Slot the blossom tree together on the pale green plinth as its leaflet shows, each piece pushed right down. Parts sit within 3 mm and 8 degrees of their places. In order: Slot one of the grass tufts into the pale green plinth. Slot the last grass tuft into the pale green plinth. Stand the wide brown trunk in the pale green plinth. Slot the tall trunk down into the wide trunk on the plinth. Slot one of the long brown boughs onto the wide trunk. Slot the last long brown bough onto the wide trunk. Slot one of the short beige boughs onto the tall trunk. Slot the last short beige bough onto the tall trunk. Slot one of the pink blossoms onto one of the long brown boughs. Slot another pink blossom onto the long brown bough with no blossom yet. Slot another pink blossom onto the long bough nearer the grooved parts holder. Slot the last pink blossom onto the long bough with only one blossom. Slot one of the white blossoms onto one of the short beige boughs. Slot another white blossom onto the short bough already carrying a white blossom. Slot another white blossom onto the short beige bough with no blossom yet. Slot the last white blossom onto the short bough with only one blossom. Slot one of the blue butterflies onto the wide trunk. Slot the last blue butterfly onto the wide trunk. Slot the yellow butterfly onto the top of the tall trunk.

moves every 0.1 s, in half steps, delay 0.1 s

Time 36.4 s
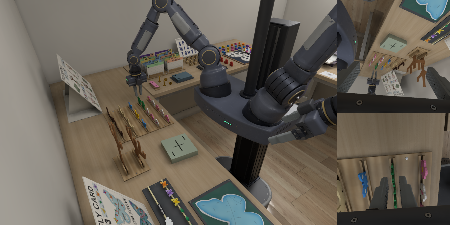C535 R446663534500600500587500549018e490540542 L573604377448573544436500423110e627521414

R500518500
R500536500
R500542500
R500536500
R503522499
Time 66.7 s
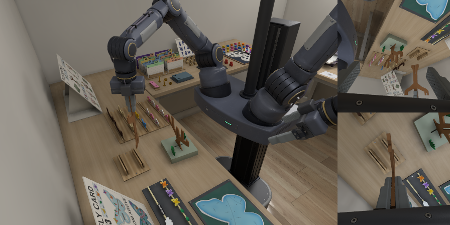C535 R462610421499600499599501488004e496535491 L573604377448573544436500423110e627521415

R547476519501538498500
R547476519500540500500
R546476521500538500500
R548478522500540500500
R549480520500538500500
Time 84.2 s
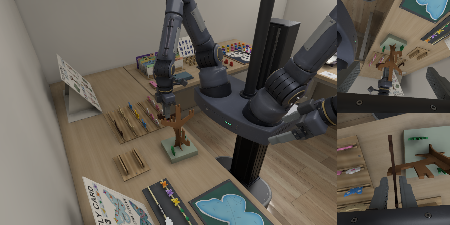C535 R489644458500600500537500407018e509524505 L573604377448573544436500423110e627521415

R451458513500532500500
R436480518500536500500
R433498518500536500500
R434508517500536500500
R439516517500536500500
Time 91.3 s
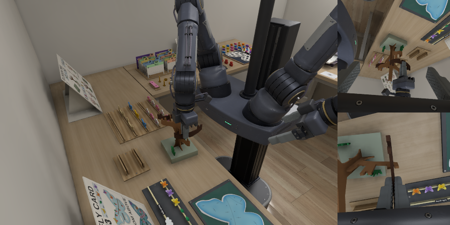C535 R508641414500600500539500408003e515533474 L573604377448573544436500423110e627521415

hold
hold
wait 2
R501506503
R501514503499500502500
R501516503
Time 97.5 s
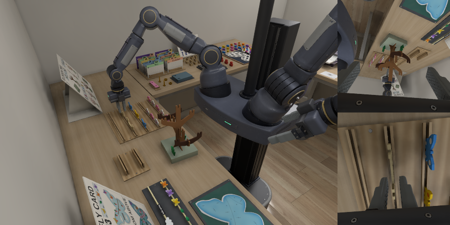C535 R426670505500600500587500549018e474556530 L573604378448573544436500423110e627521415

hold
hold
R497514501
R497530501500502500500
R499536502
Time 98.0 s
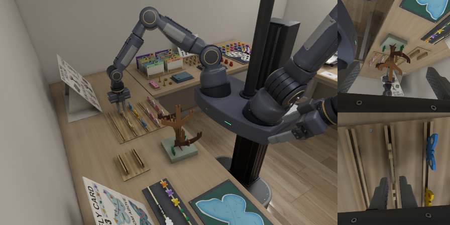C535 R425673505500600500587500549018e473558530 L573604378448573544436500423110e627521415

R499528502
R502516501
hold
hold
R502498501500500500482
hold
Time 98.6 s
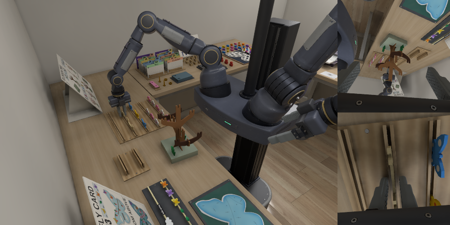C535 R425677505500600500587500548018e471560529 L573604378448573544436500423110e627521415

hold
hold
hold
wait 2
R500492500
R500482500
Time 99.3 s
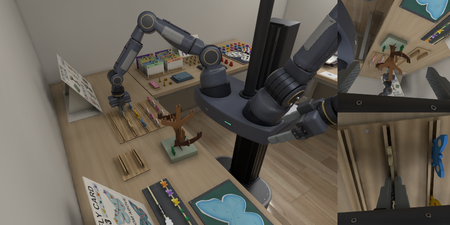C535 R425677505500600500587500548003e471560529 L573604378448573544436500423110e627521415

R504466498
R507452493
R520436477
R535426458500502500500
R548426445
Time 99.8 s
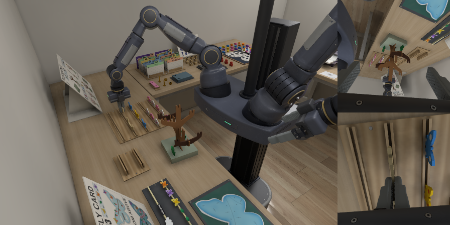C535 R428666501500600500588500548003e477550528 L573604378448573544436500423110e627521415

R552428439500504500500
R556432434
R559436431
R559440431500504500500
R562442428
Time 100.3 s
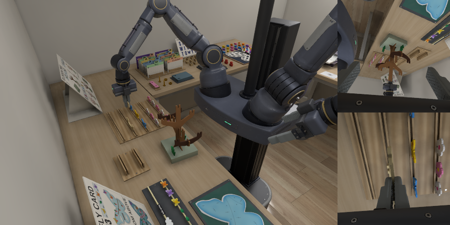C535 R442648484499600500589501546003e488537523 L573604377448573544436500423110e627521415

R560446427499504497500
R561446425
R563450426500504500500
R565450423
R564454425500504500500
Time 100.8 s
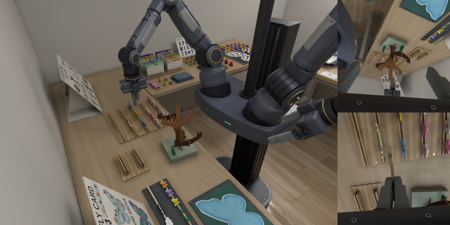C535 R458634465499600500590501543003e496531517 L573604377448573544436500423110e627521415

R565454423e512492474
R566458421
R566462421500502500500
R567466420498504499500
R566474421498504499500
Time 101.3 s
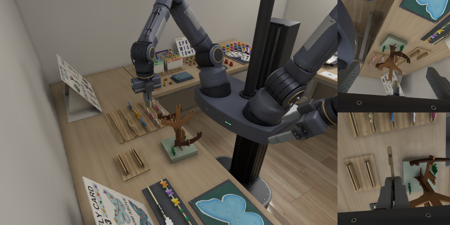C535 R475623444499600500591500541003e499529508 L573604377448573544436500423110e627521415

R563488426
R556500434500502500500
R537514458
R519522479
R508516496
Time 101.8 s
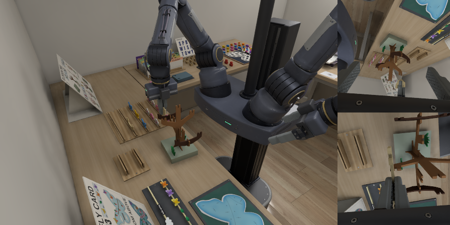C535 R488623427500600500592500539003e500531497 L573604377448573544436500423110e627521415

R502506501
hold
hold
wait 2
R499498504
hold
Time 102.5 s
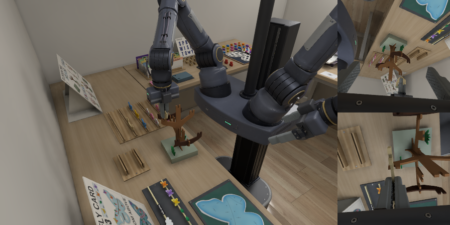C535 R488625427500600500592500539003e499531496 L573604377448573544436500423110e627521415

hold
R501500503
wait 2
R502500504
R504500505
R504506505
R503512502
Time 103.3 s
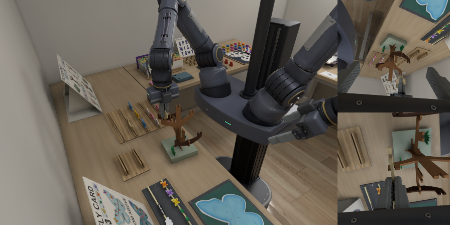C535 R488625427500600500592500539003e499531497 L573604377448573544436500423110e627521415

R501516503
R501516503
R501520503
R501522503
R501524503
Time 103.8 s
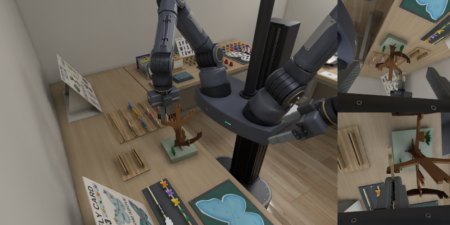C535 R488630427500600500592500539003e498533495 L573604377448573544436500423110e627521415

R499522502
hold
R502502501
hold
hold
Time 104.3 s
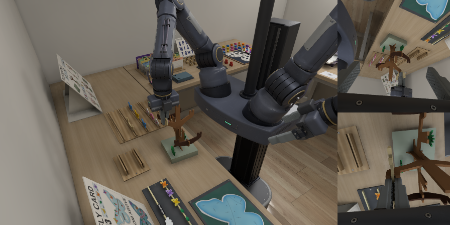C535 R488633427500600500592500539003e498534493 L573604377448573544436500423110e627521415

R501502503500500500515
hold
hold
hold
hold
hold
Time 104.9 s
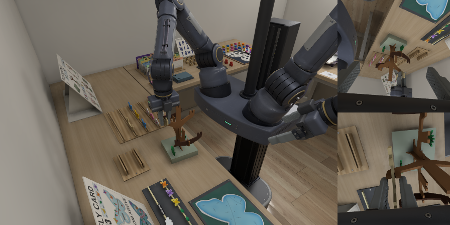C535 R488634427500600500592500539018e497534493 L573604377448573544436500423110e627521415

R501494503
R501480503
R498462503
R486444517
R470436535500498500500
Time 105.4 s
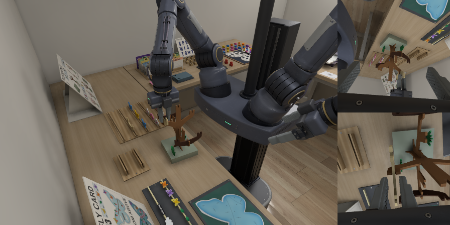C535 R487627428500600500592500539018e499532497 L573604377448573544436500423110e627521415

R447454559
R429480575500496500500
R424508584501496498500
R422524585500496500500
R426536580500496500500
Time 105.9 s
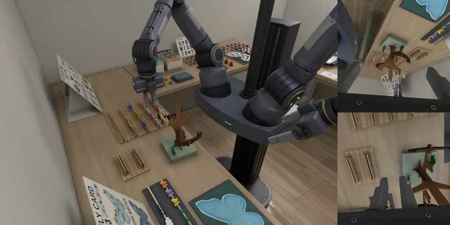C535 R470623446500600500591500542018e498530511 L573604377448573544436500423110e627521415

R427546579500496500500
R433558573500496500500
R437566571500496500500
R441574564500494500500
R447582559
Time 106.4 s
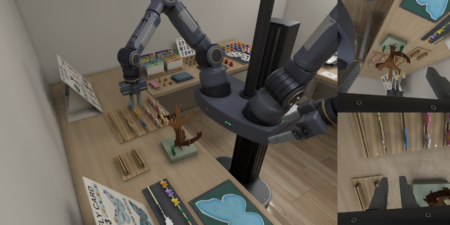C535 R452639465501600500589499545018e490535516 L573604377448573544436500423110e627521415

R455592550499496502500
R465596539499496502500
R476598530501496503500
R485590519
R493570510500498500500
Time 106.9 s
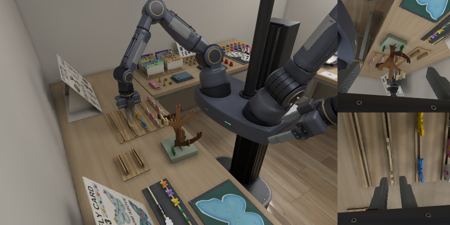C535 R444664474500600500588500548018e478548515 L573604377448573544436500423110e627521415

R498546503
R499522502
hold
hold
hold
hold
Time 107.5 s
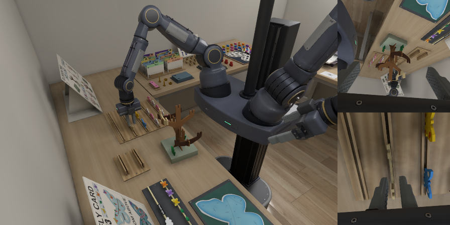C535 R443670474501600500587500549018e475552513 L573604377448573544436500423110e627521415

hold
R503498499
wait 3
R497514501499500502500
R494530501
R496536502
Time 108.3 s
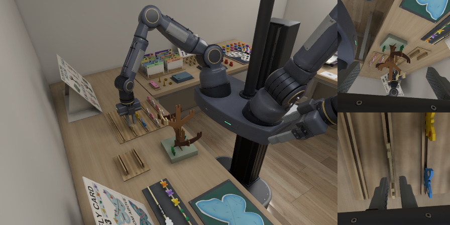C535 R443672474500600500587500549018e474554512 L573604377448573544436500423110e627521415

R499530502
R502516501
hold
hold
R502498501502500501482
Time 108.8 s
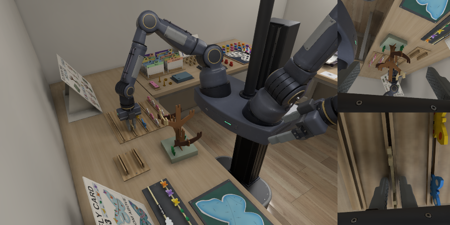C535 R442677474500600500587500549018e472556511 L573604377448573544436500423110e627521415

hold
hold
hold
hold
hold
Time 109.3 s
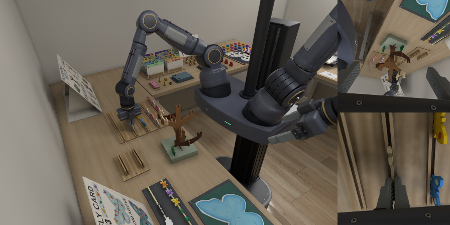C535 R442677474500600500587500549003e473556511 L573604377448573544436500423110e627521415

hold
R502492501
R502484501
R506466499
R512450496
R530434486
R550422478500502500500
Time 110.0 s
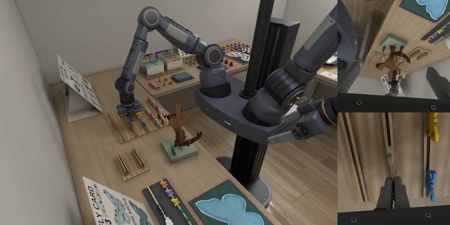C535 R444669474499600500587500549003e477549512 L573604377448573544436500423110e627521415

R564416472500504500500
R572416471500504500500
R576420468498504499500
R577424467499504497500
R581424464501504498500
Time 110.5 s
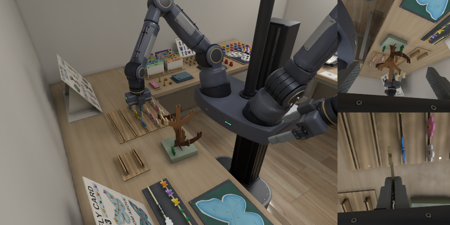C535 R462648466499600499589501546003e492534514 L573604377448573544436500423110e627521415

R580428466500504500500
R582430466500504500500
R583430464
R583436464501504498500
R587438462
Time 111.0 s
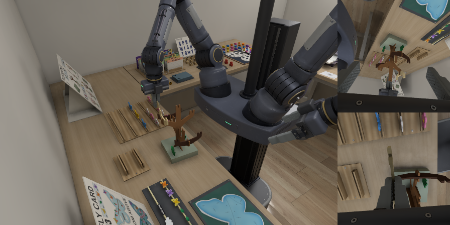C535 R483630456499600500590501543003e505525516 L573604377448573544436500423110e627521415

R590442461498504499500
R593448460498504499500
R597456458500504500500
R597472458
R585506462501502498500
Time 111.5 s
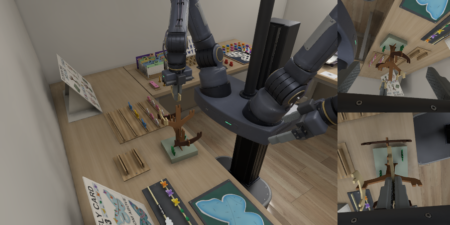C535 R507616445499600500592501540003e512522513 L573604377448573544436500423110e627521415

R568536473499504497500
R539546485
R515538495
R503522502
hold
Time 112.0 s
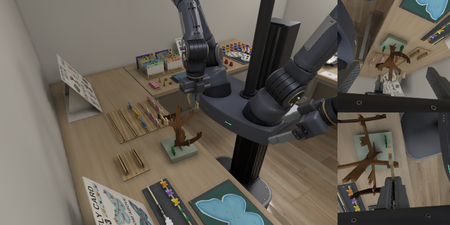C535 R519625440500600500593500538003e511523504 L573604377448573544436500423110e627521415

hold
hold
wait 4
R499506504
R498512503
R498516503
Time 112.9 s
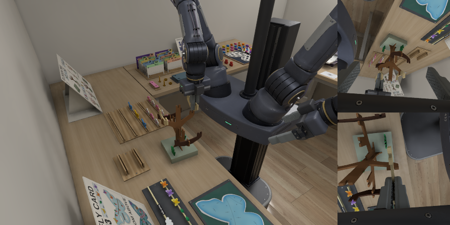C535 R518626440500600500593500538003e511523504 L573604377448573544436500423110e627521415

R499516504
R501520503
R501522503
R501524503
R501522503e485510486
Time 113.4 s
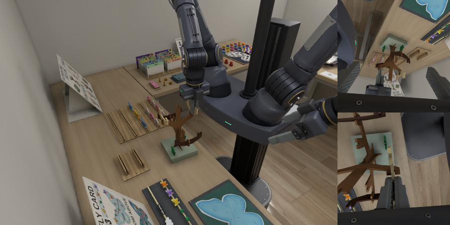C535 R518632440500600500593500538003e509525501 L573604377448573544436500423110e627521415

R501512503502498501500e490506489
hold
hold
hold
R499502502500500500515
hold
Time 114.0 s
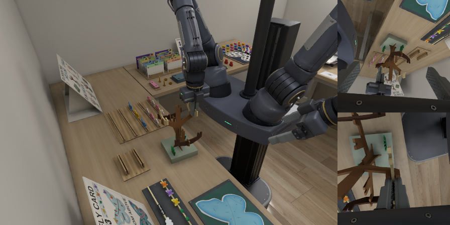C535 R518633440500600501592500539003e508525499 L573604377448573544436500423110e627521414

hold
R501500503
hold
hold
R501490503
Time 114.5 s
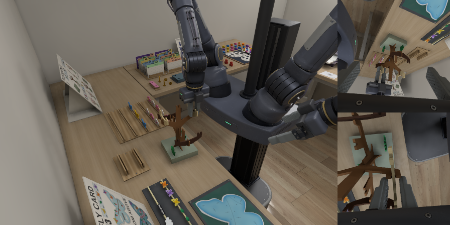C535 R518634440500600501592500539018e508525499 L573604377448573544436500423110e627521414

R501474503
R496456509
R490436522
R476438547498498499500
R461460575498496499500
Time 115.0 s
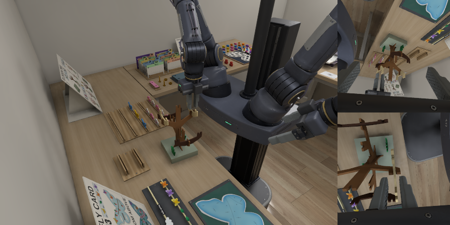C535 R516622444500600500592500539018e511522511 L573604377448573544436500424110e627521414

R451490592500496500500
R448510597502496501500
R449526593500496500500
R452538588500496500500
R454550585500494500500
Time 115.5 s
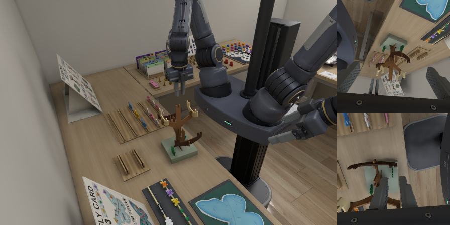C535 R502625468500600500590500543018e517521529 L573604377448573544436500423110e627521414

R458558578
R460568572502496501500
R463578567501496503500
R469588558499494502500
R476592547
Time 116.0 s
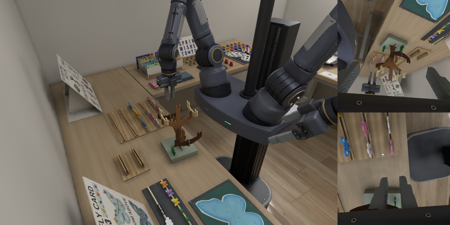C535 R492644486500600500588500547018e511523529 L573604377448573544436500423110e627521414

R481594533500496500500
R486590522502496501500
R493576514
R498552506499498502500
R501530503
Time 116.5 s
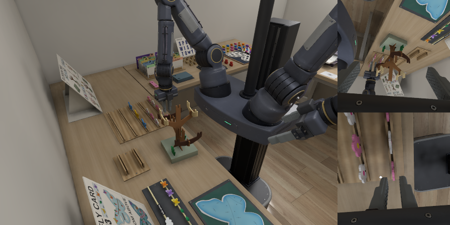C535 R489665491500600500587500549018e493532515 L573604377448573544436500423110e627521415

hold
hold
hold
hold
R499516502
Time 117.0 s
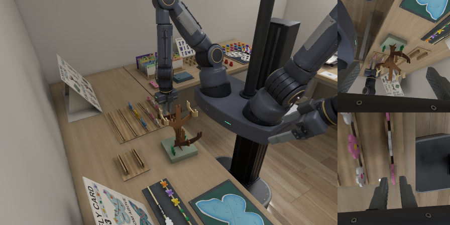C535 R489667491500600500587500549018e493533513 L573604377448573544436500423110e627521414

R499530502500502500500
R500534500
R500528500
R501516503
hold
